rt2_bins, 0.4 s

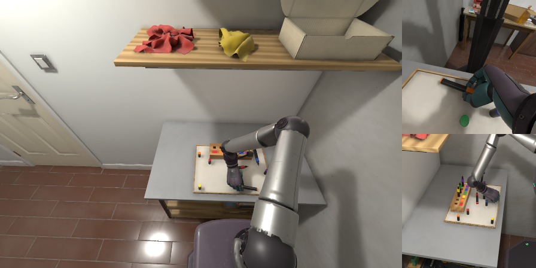R 382 -58 22, -7 -45 -89, -99 16 0, 5, tips 16 32 123, 16 61 124, 7 43 73, -10 40 65, -21 39 58. Base. Camera 21 156 868, 65 2 -76, 3 -100 0

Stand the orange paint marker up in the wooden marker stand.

0 128 128 132 128 128 128 255 128 127 128 127 129 128 128 128 126 128 128 126 129 129 126 128 128 128
